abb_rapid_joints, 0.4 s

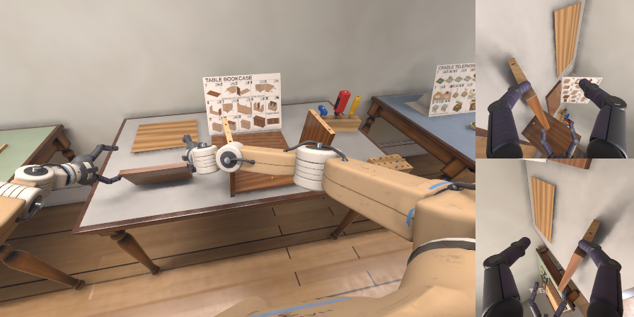R joints 60 11 -75 68 -12 -50 -89, 646 -73 164, 82 13 -55, -56 8 -82, 80, tips 0 -49 146, 0 48 147. L joints 73 7 -125 12 9 33 -58, 707 170 160, 65 -55 -52, 55 -14 83, 80, tips 0 48 146, 0 -48 147. Torso joints 549. Base. Head -24 44. Camera 97 -33 642, 65 -29 -70, -41 -91 0
T_ROB_R: MoveAbsJ [60.5,10.9,-75.5,67.8,-12.0,-50.2,-89.4], vmax, fine, tool0;
T_ROB_R: g_MoveTo 80.4;
T_ROB_R: Set_thumb [0.0,-49.0,146.2];
T_ROB_R: Set_index [0.0,48.0,146.6];
T_ROB_L: MoveAbsJ [72.6,7.1,-125.2,11.6,8.9,32.6,-57.8], vmax, fine, tool0;
T_ROB_L: g_MoveTo 80.2;
T_ROB_L: Set_thumb [0.0,48.4,145.8];
T_ROB_L: Set_index [0.0,-48.3,146.5];
Set_torso [549.1];
Set_base [0.0,0.0,0.0];
Set_head [-24.1,44.0];

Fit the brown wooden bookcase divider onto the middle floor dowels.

T_ROB_R: MoveAbsJ [58.4,9.7,-64.6,71.1,-23.7,-53.4,-85.8], vmax, fine, tool0;
T_ROB_R: g_MoveTo 64.9;
T_ROB_R: Set_thumb [0.0,-49.3,146.2];
T_ROB_R: Set_index [0.0,41.2,146.6];
T_ROB_L: MoveAbsJ [84.3,16.4,-129.4,40.0,2.9,22.1,-54.2], vmax, fine, tool0;
T_ROB_L: g_MoveTo 64.9;
T_ROB_L: Set_thumb [0.0,48.1,145.8];
T_ROB_L: Set_index [0.0,-43.1,147.6];
Set_torso [551.0];
Set_head [-24.0,44.0];
